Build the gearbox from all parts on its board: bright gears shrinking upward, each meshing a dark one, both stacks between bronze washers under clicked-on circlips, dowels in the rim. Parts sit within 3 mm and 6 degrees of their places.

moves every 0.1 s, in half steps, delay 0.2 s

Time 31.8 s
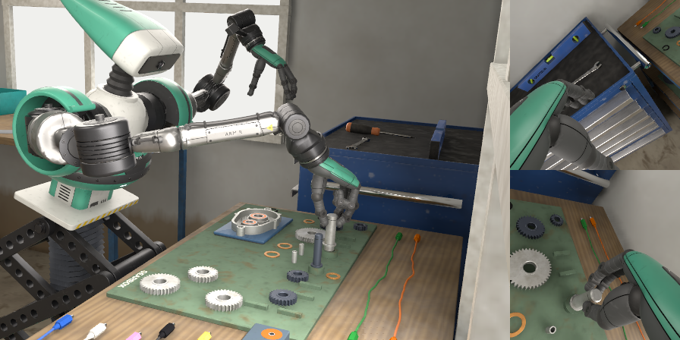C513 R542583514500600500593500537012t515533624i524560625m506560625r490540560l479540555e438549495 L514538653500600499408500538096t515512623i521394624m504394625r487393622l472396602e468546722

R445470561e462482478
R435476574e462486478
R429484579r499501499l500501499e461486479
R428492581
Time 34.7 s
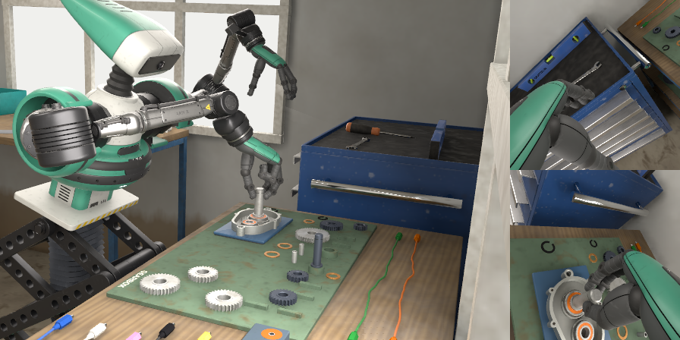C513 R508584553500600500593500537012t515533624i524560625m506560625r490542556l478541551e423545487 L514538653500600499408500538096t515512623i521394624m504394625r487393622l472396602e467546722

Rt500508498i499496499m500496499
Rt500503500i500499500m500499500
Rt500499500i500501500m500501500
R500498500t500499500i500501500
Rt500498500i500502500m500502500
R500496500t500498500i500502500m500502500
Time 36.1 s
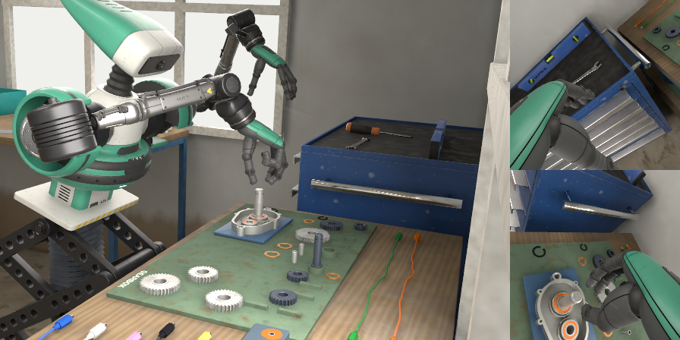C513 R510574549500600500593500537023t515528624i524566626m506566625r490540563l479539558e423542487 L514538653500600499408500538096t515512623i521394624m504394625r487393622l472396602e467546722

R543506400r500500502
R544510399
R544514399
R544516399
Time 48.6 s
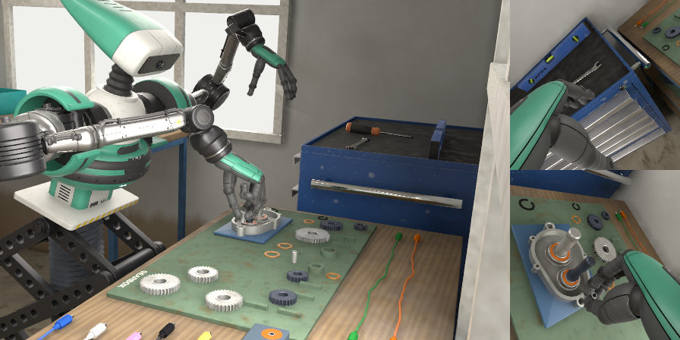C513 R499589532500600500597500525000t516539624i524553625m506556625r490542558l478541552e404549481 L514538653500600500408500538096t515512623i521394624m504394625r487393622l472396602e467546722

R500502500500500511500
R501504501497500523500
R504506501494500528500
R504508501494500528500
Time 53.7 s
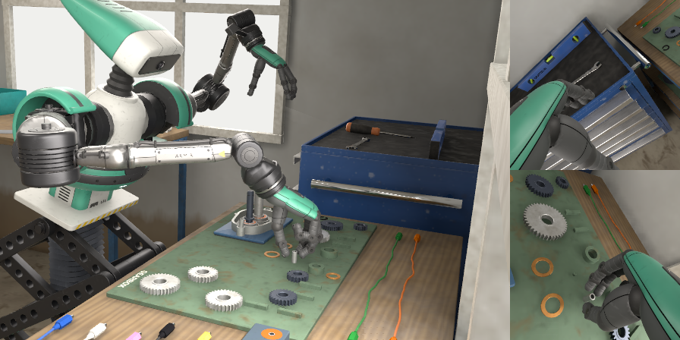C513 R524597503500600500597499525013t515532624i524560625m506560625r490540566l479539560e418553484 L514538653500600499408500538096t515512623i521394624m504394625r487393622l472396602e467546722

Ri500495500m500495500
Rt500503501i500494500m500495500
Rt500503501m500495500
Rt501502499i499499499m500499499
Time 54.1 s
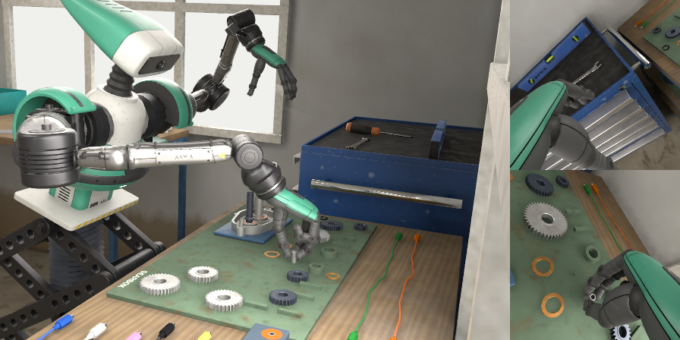C513 R524597503501600500597499525004t515535624i524554626m506555625r490540566l479539560e418553484 L514538653500600499408500538096t515512623i521394624m504394625r487393622l472396602e467546722

Rt501506497i499499498m500498498r500501498l500500498
Ri499499499r500500497l501500497
R500498500t500504499m500498499r500500497
R500488500t500502499r500500497l501500497
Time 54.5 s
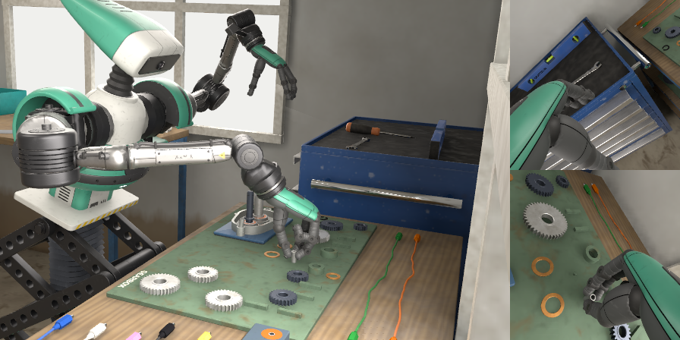C513 R524597503500600500597499525002t515536624i524553625m506554625r490541564l479539559e418553484 L514538653500600499408500538096t515512623i521394624m504394625r487393622l472396602e467546722

R499474501
R497460508t500503499r500501498l500501498
R495450521499500501500
R494442539
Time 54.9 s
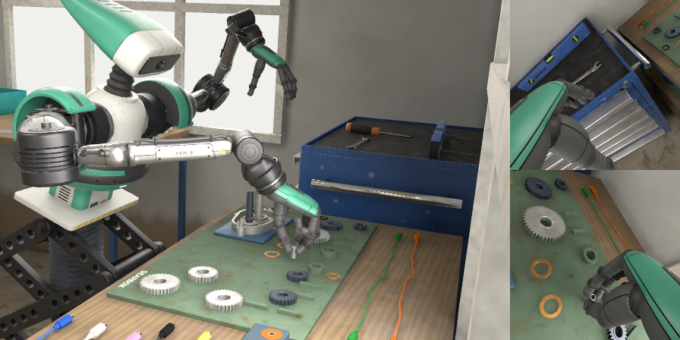C513 R524594503501600500597499525003t515536624i524553625m507554625r490540561l479539555e418553484 L514538653500600499408500538096t515512623i521394624m504394625r487393622l472396602e467546722

R489434558
R487434573
R486438583e511468509
R484448590t500505499r499501499l500500499e513466510
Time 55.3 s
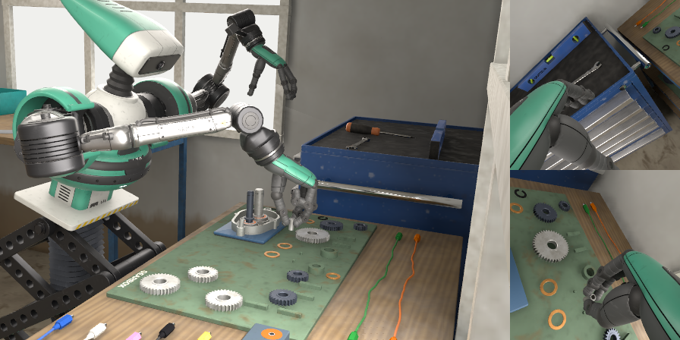C513 R523582512500600500597500525002t515536624i524553625m507554625r490541560l479540555e419549485 L514538653500600500408500538096t515512623i521394624m504394625r487393622l472396602e467546722

R483456594m499497498
R481468599t500506498i499497499r500501498l500501498
R481478602
R481498602m500497499
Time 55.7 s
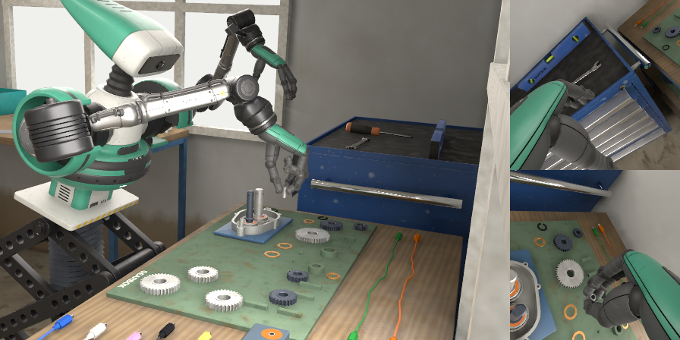C513 R520572531500600499597500525002t515536624i524553625m506554625r490542559l479540554e422542487 L514538653500600500408500538096t515512623i521394624m504394625r487393622l472396602e467546722

R483516600t500505499e528484517
R483538594t499504499i500498499m500498499
R484554585t499503499m500498499
R488564565501500501500l500500501
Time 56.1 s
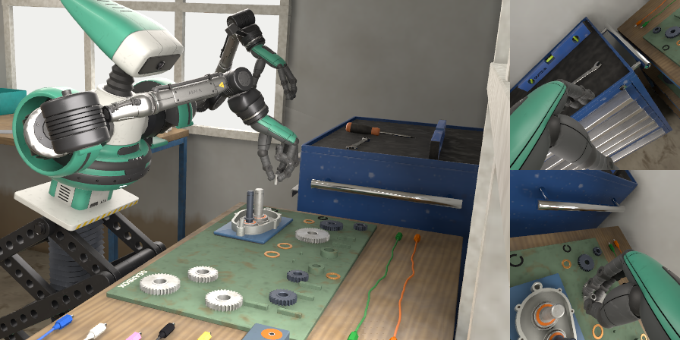C513 R516573551500600499597500525001t515537624i523553625m506554625r490542558l478541552e428539490 L514538653500600500408500538096t515512623i521394624m504394625r487393622l472396602e467546722

R491562548t500503499i500499500r500500501
R494552531
R495538521
R498518510
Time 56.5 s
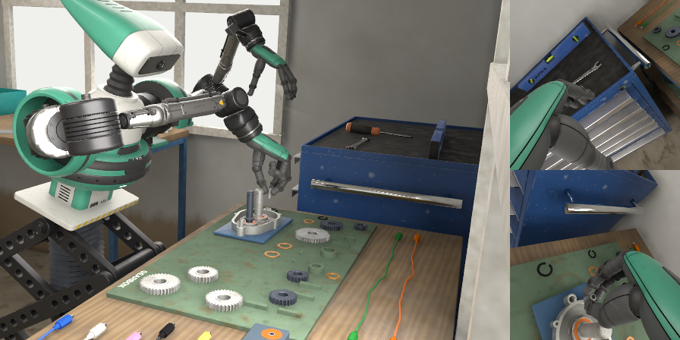C513 R514585564500600500597500525002t514536624i524553625m506554625r490542559l478541553e433541493 L514538653500600500408500538096t515512623i521394624m504394625r487393622l472396602e467546722

hold
R499500499
hold
hold
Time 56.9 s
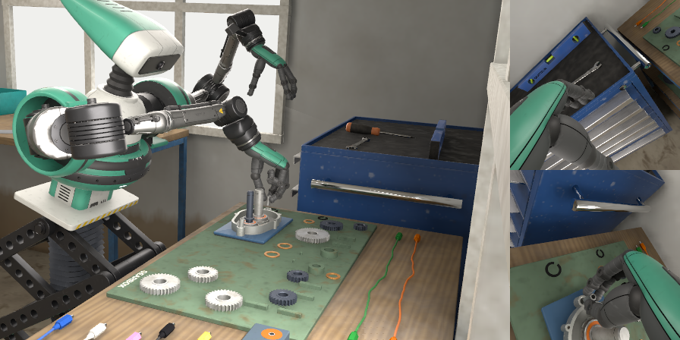C513 R514589566500600500597500525002t514536624i524553625m506554625r490542559l478541553e435543494 L514538653500600499408500538096t515512623i521394624m504394625r487393622l472396602e467546722

R503500500506500506500
R504502499510500513500
R506504497512502519500
R506504497514502520500
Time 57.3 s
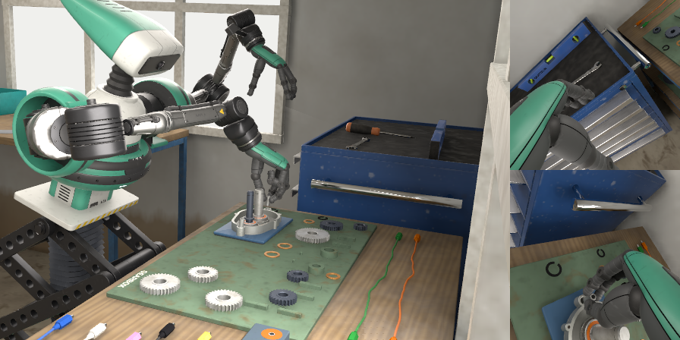C513 R514589566497600502597502525002t514536624i524553625m506554625r490542559l478541553e435543494 L514538653500600499408500538096t515512623i521394624m504394625r487393622l472396602e467546722

R506504497514500520500e508504506
R504504496514500517500
R503508497
R500512500
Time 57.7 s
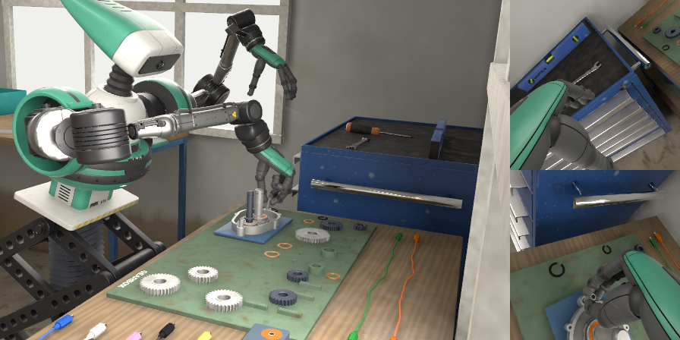C513 R514590565483598511596513525002t514536624i524553625m506554625r490542559l478541553e437545495 L514538653500600499408500538096t515512623i521394624m504394625r487393622l472396602e467546722

R503508500499500501500
R504504499
R506502497499500499500t501504499i499498499l501499501
R503502497497500494500
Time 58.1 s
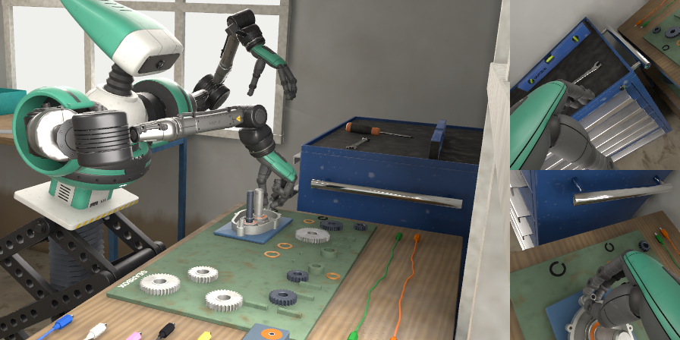C513 R515592565480597514596516525002t514536624i524553625m506554625r490542559l478541553e437546495 L514538653500600500408500538096t515512623i521394624m504394625r487393622l472396602e468547722

R499502499493500484500
R491502503489500474500
R489502505486500469500
R487504507488500470500
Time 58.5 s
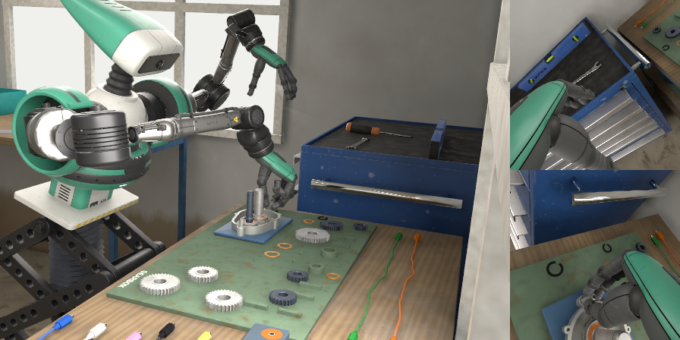C513 R515592565487599510596510525002t514536624i524552625m506554625r490542559l479540554e437546495 L514538653500600499408500538096t515512623i521394624m504394625r487393622l472396602e468547722

R490504504493500481500t501505499i499497499m500497499l500500499
Rt501505499r499500499l500501499
hold
R499502501500500500500r500500499l500501499
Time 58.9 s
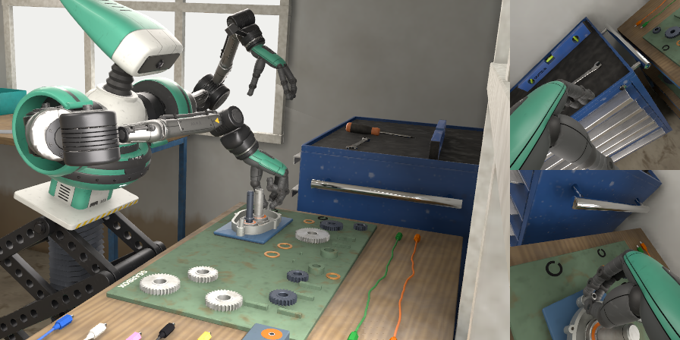C513 R514592565504600504597495525001t514537624i524553625m506554625r490542559l479540554e433546492 L514538653500600499408500538096t515512623i521394624m504394625r487393622l472396602e468547722

hold
hold
Rr500500499
Rt501503499i500500499m500500499r500500501l501499501
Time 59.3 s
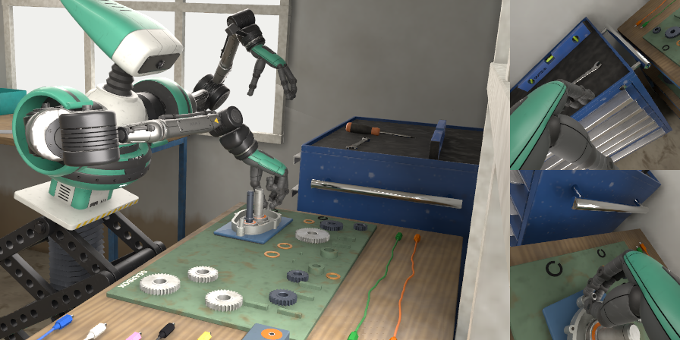C513 R514592566505600503597495525001t514537624i524553625m506554625r490542558l478541553e433546492 L514538653500600499408500538096t515512623i521394624m504394625r487393622l472396602e468547722

R500500500t501498500i500505500m500505500r500498503l500500503
R500498500t501495500i501508500m500508500r500498507l500499504
R500490500t500495501i500508501
R500478500r500500504
R500470500l500500502e499482501
R499468501r500500501e499482501
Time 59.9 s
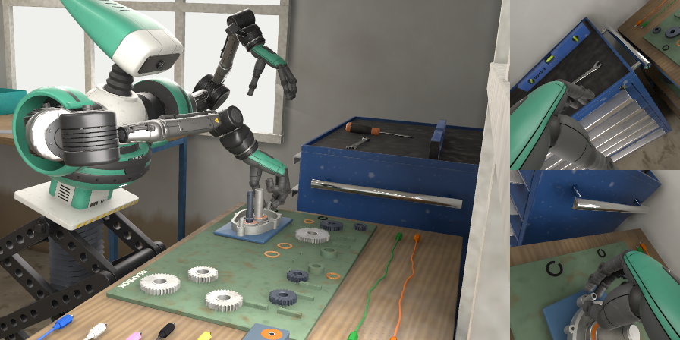C513 R514592566504600504597495525012t515533624i524560625m506561625r490540564l478540556e433545492 L514538653500600499408500538096t515512623i521394624m504394625r487393622l472396602e468547722

R499480501e499488501
R500490500l500499501
Rl501499501
hold
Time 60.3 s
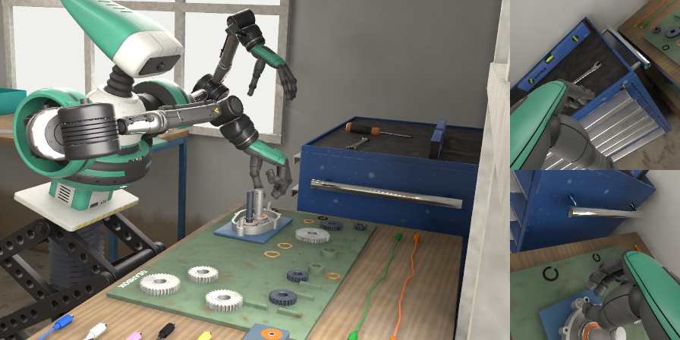C513 R514586566505600504597495525015t515531625i524562626m506562625r490540566l478540558e433543492 L514538653500600499408500538096t515512623i521394624m504394625r487393622l472396602e467546722

hold
hold
Rt505502500i501504500m500501501
Rt528514496i502524501m501513505r500499504l500500501
Rt546531484i503554492m501546504r498509534l500499513
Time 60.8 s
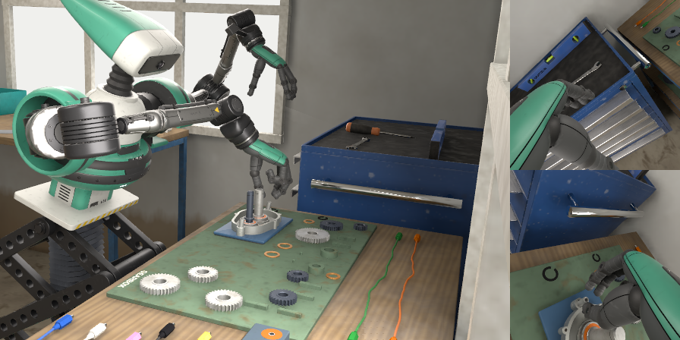C513 R514586566504600504597495525015t515531625i524562626m506562625r490540566l479539559e433542492 L514538653500600499408500538096t515512623i521394624m504394625r487393622l472396602e467546722

Rt543546469i502565479m499571489r494550554l493521540
Rt518553459i500549474m498565478r493594531l483564537
Rt495543465i500526480m498538479r494592494l478579510
Ri500511490m499515489r498553477l486557486
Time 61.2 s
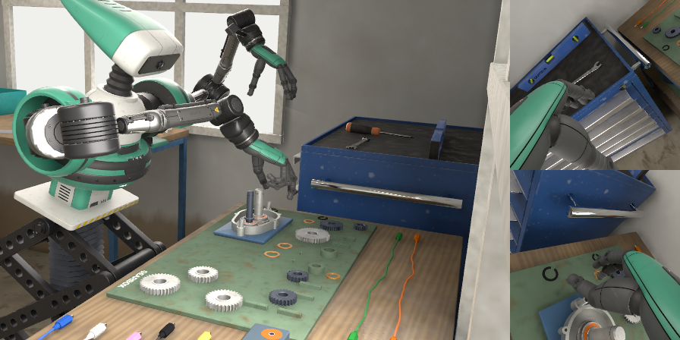C513 R514586566504600504597495525037t562561610i527615619m507609629r488551605l479540579e433542492 L514538653500600499408500538096t515512623i521394624m504394625r487393622l472396602e467546722

Rt491507496i499500500m499503497
Rt498494505i493477519m499478513r500495504l500503496
Rt495479512i490445529m499431514r502451521l503480512
Rt486466511i493421520m501406480r506409501l512439510
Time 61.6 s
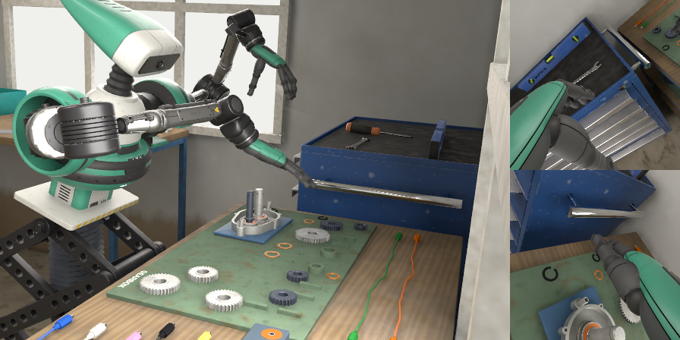C513 R514586566504600504597495525027t558602575i527641600m505647608r482643600l458619589e433542492 L514538653500600499408500538096t515512623i521394624m504394625r487393622l472396602e467546722

Rt473458502i498433506m502428453r507414461l517427483
Rt471462494i500464496m502470456r505453451l514447459
Rt481477494i500489497l510482467
Rt490489496i500498500m501499494
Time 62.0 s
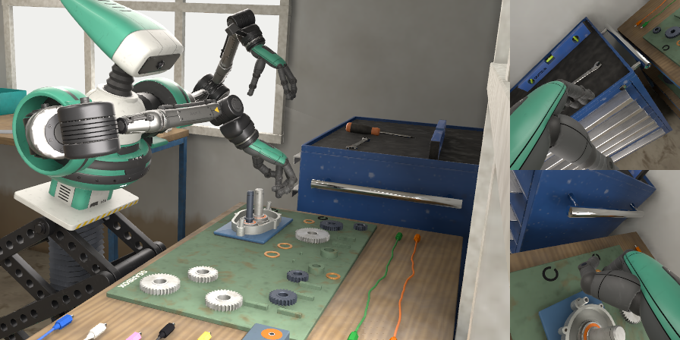C513 R514586566504600504597495525000t542569588i517560628m505549595r488551600l468557597e433542492 L514538653500600499408500538096t515512623i521394624m504394625r487393622l472396602e467546722

Ri500498500r500500494l501500495
R500498500499500501500t498498498m500500499l500500496
R499496499496500504500t499499499
R499494499494500506500
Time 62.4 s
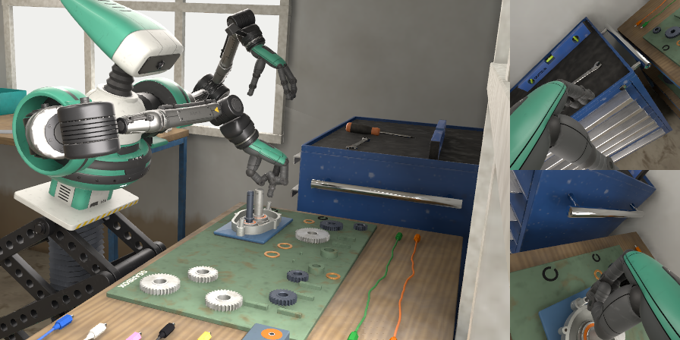C513 R514586566504600504597495525000t522545581i517550625m506543575r490540569l478539563e433542492 L514538653500600499408500538096t515512623i521394624m504394625r487393622l472396602e467546722

R499494499494500506500l500500499
hold
hold
hold
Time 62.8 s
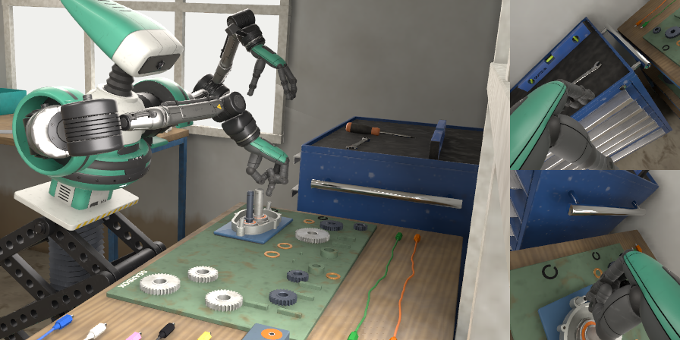C513 R514586565501600500597499525000t521544580i517548625m506544574r490540566l478539560e434541494 L514538653500600499408500538096t515512623i521394624m504394625r487393622l472396602e467546722

R501508499
R503518500
R503524500
R500522500
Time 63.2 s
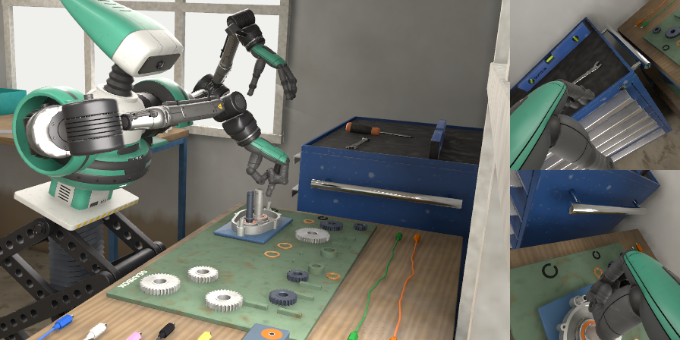C513 R514587565501600500597499525000t521544580i517548625m506544574r490540566l478539560e434541494 L514538653500600499408500538096t515512623i521394624m504394625r487393622l472396602e467546722

R500518500
R497524500500500503500
R499530499
R500534497i500501500
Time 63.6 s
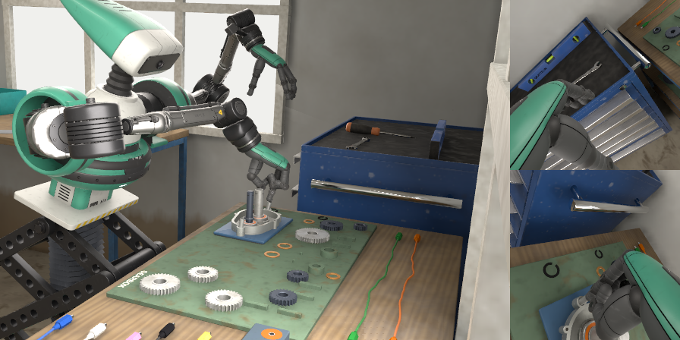C513 R515589565502600500597498525000t521544580i517547624m506544574r490540566l478539560e435543494 L513538653500600499408500538096t515512623i521394624m504394625r487393622l472396602e467546722

Ri500502501
R497526497i499506503
Ri498508503
hold
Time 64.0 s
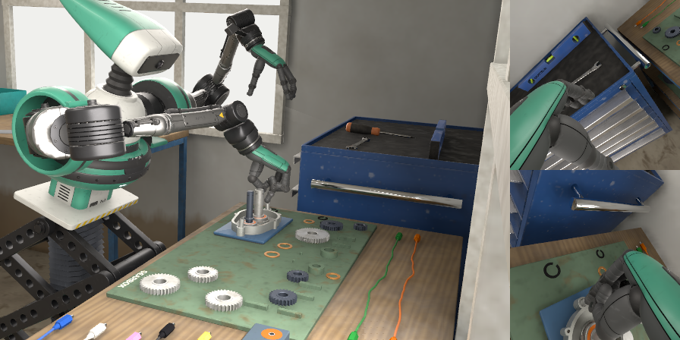C513 R515591566501600501597499525000t521544580i519541622m506544574r490540566l478539560e435544494 L513538653500600499408500538096t515512623i521394624m504394625r487393622l472396602e468547722

Ri498510503
R501528496i498510503
R504532493i498511504
R506534492i498512504
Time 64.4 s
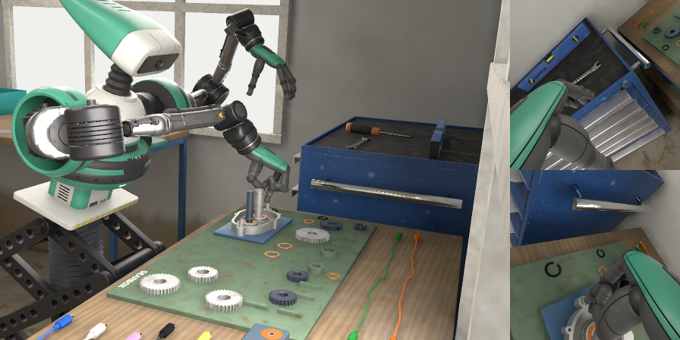C513 R514591566501600501597499525000t521543581i518543623m506544574r490540566l478539560e435544494 L513538653500600499408500538096t515512623i521394624m504394625r487393622l472396602e468547722

R504534490
Ri498512504
R499532493
R496522493i497515505
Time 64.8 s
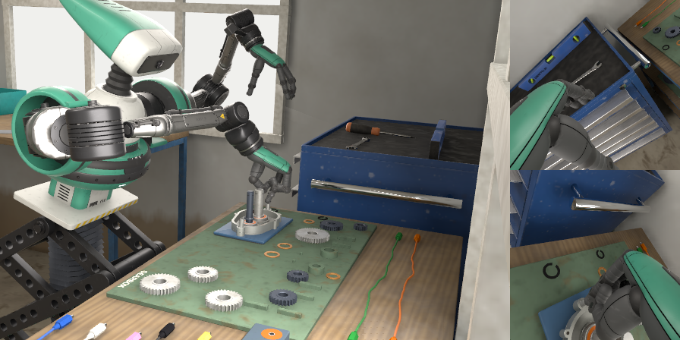C513 R516591566501600501597498525000t521544580i519540621m506544574r490540566l478539560e435544494 L513538654500600499408501538096t515512623i521394624m504394625r487393622l472396602e467547722

R494504497i497518506
R496486499i497518506e497488500
R499474499i497516505e497480503
R500472500i498509503
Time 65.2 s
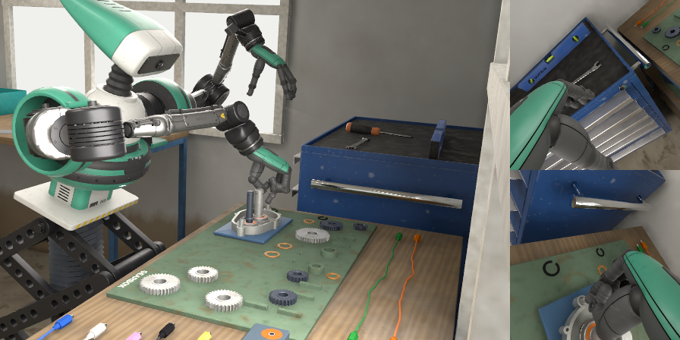C513 R515591565500600500597500525000t521544580i518544623m506544574r490540566l478539560e435544494 L513538653500600499408500538096t515512623i521394624m504394625r487393622l472396602e468547722

R499482501i501496499
Ri501492498
Ri501492498
Ri500497499
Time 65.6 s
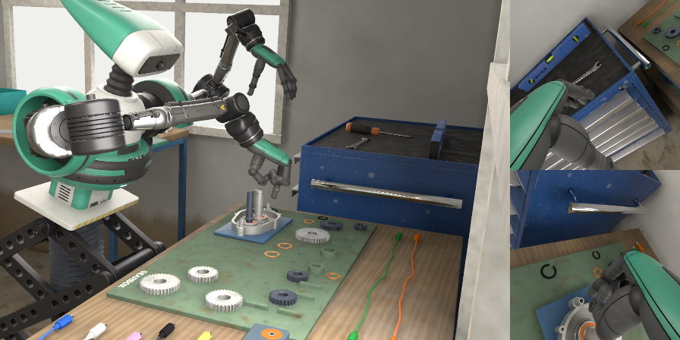C513 R515586565500600500597500525000t521544580i516554626m506544574r490540566l478539560e435541494 L513538653500600499408500538096t515512623i521394624m504394625r487393622l472396602e467546722

Ri500497499
R500500500
R500502500i500502501
Ri500502501
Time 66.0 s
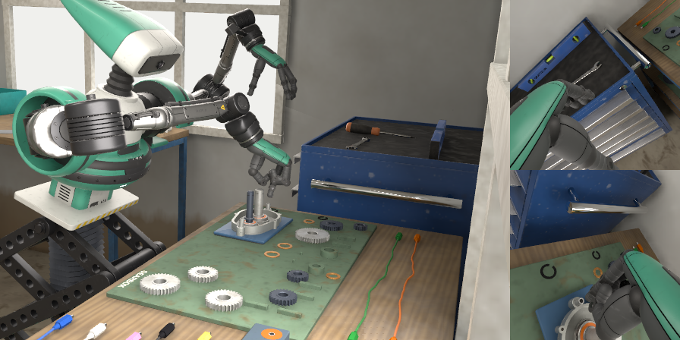C513 R515586565500600500597500525000t521544580i517546624m506544574r490540566l478539560e435541494 L514538653500600499408500538096t515512623i521394624m504394625r487393622l472396602e467546722

hold
hold
R496486493
R490470484
R485454470
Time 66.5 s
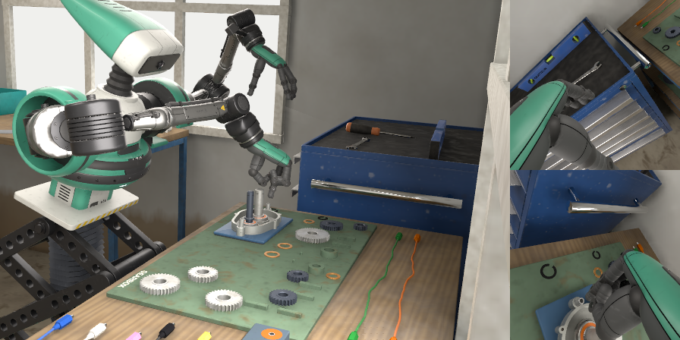C513 R515587565500600500597500525000t521544580i518548625m506544574r490540566l478539560e435541494 L514538653500600499408500538096t515512623i521394624m504394625r487393622l472396602e467546722

R480446459
R473446443
R467452432
R466470430e437498472
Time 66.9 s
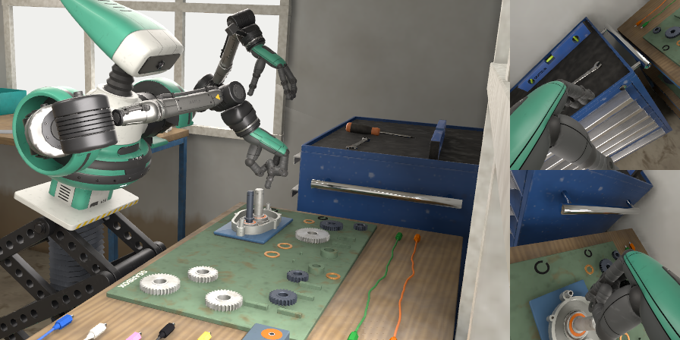C513 R512579559500600500597500525000t521544580i518548625m506544574r490540566l478539560e430540492 L514538653500600499408500538096t515512623i521394624m504394625r487393622l472396602e467546722

R467488437
R475504451
R485508467
R493508484
